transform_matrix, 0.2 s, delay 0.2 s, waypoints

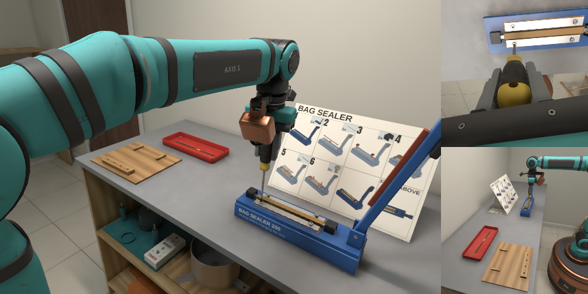R 571 -175 220, 0 -1 -100, -14 -99 0, 33. Base. Camera -42 -281 518, 85 32 -42, 36 -93 2
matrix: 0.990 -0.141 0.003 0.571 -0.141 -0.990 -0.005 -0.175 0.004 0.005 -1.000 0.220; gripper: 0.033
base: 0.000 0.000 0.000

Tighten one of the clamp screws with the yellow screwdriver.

matrix: 0.940 0.341 0.010 0.571 0.341 -0.940 -0.001 -0.175 0.009 0.004 -1.000 0.224; gripper: 0.023
base: 0.001 0.001 0.000
